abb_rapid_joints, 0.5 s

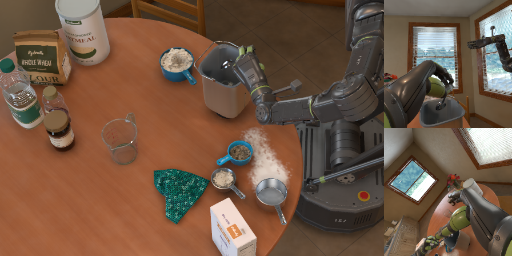R joints 72 55 -21 127 -97 67 -69, 411 -118 578, 14 97 -19, 99 -15 -7, 96, tips 15 -12 123, 21 106 124, 4 106 125, -13 107 122, -28 104 102. L joints -30 110 -7 115 -130 -61 -118, 381 223 324, 9 -92 -37, -60 25 -76, 0, tips 16 -40 123, 24 -54 125, 5 -51 123, -10 -43 56, -22 -42 50. Torso joints 425. Camera 306 1523 1734, 12 -58 -81, -99 -13 -6
T_ROB_R: MoveAbsJ [71.6,54.9,-20.5,126.6,-97.3,66.6,-69.4], vmax, fine, tool0;
T_ROB_R: g_MoveTo 96.0;
T_ROB_R: Set_thumb [14.9,-12.0,123.1];
T_ROB_R: Set_index [21.1,105.6,124.2];
T_ROB_R: Set_middle [3.9,106.3,125.3];
T_ROB_R: Set_ring [-12.5,106.7,121.6];
T_ROB_R: Set_little [-28.1,104.3,102.2];
T_ROB_L: MoveAbsJ [-30.0,110.0,-7.4,114.8,-129.6,-60.8,-118.2], vmax, fine, tool0;
T_ROB_L: g_MoveTo 0.0;
T_ROB_L: Set_thumb [15.8,-40.2,123.3];
T_ROB_L: Set_index [24.2,-53.5,124.6];
T_ROB_L: Set_middle [5.4,-51.2,122.8];
T_ROB_L: Set_ring [-10.3,-43.0,55.6];
T_ROB_L: Set_little [-21.9,-41.9,50.4];
Set_torso [424.9];

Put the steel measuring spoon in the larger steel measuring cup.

T_ROB_R: MoveAbsJ [71.6,54.9,-20.5,126.7,-97.3,66.6,-69.3], vmax, fine, tool0;
T_ROB_L: MoveAbsJ [-41.7,108.4,2.1,108.8,-134.8,-69.8,-119.9], vmax, fine, tool0;
T_ROB_L: Set_thumb [16.3,-51.9,118.9];
T_ROB_L: Set_index [22.8,-48.3,122.6];
T_ROB_L: Set_middle [4.7,-45.7,119.8];
T_ROB_L: Set_ring [-10.6,-43.3,55.5];
T_ROB_L: Set_little [-21.5,-41.9,50.3];
